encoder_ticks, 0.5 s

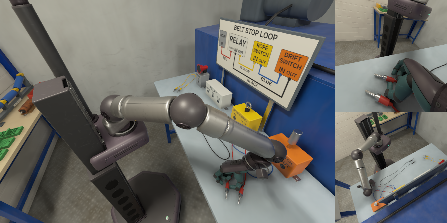R joints 65 74 28 58 145 -97 34, 300 -418 -4, -34 -19 -92, -48 88 -1, 12, tips 18 28 106, 17 65 107, 6 43 74, -10 40 66, -21 39 59. Torso joints 726. Base. Camera 0 -566 652, 37 69 -62, 83 -55 -11
2789,2895,2371,2710,3699,946,2436,12,18,28,106,17,65,107,6,43,74,-10,40,66,-21,39,59,726,0,0,2048

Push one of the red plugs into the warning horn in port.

2788,2898,2371,2709,3698,945,2436,5,17,33,106,18,62,107,6,43,74,-10,40,66,-22,39,59,725,0,0,2048
